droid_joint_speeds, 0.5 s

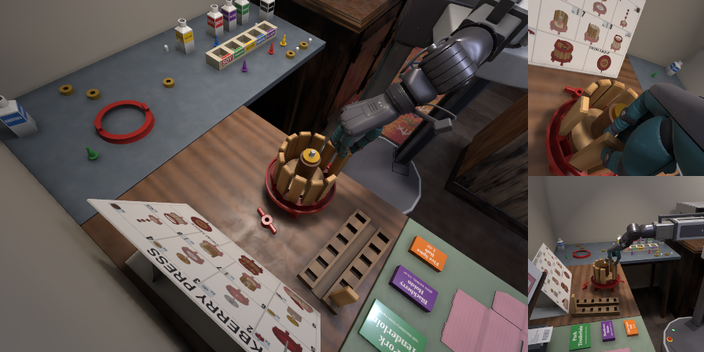R joints 27 88 69 -23 -57 42, 608 -338 196, 2 0 -100, 48 -88 1, 8, tips 15 36 121, 23 59 122, 6 59 122, -8 29 71, -16 30 63. Torso joints 717. Base. Camera 1023 -443 641, -53 -9 -85, -33 94 10

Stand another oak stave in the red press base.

[0.01, -0.01, -0.005, -0.02, 0.00, 0.03, 1.00, 0.000, 0.000, 0.000, 0.000, 0.000, 0.000, 0.000, 0.000, 0.000, 0.000, 0.000, 0.000, 0.000, 0.000, 0.000, 0.000, 0.000, 0.000, 0.000]
